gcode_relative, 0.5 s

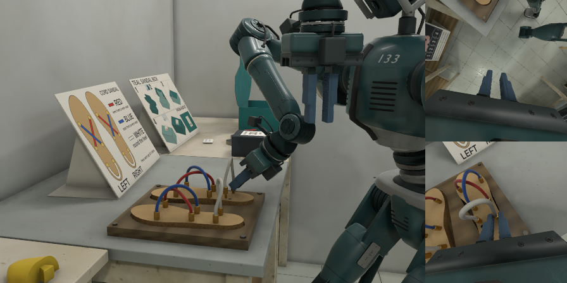R 418 -71 57, 46 -53 -71, -75 -66 1, 11. L 416 278 275, -1 1 -100, -99 11 1, 18. Base. Camera 757 845 375, -28 -93 -21, -96 29 0

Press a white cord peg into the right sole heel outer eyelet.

T1 G91 G1 X0.1 Y0.0 Z-6.1 A0.2 B0.1 C0.0 S0.0
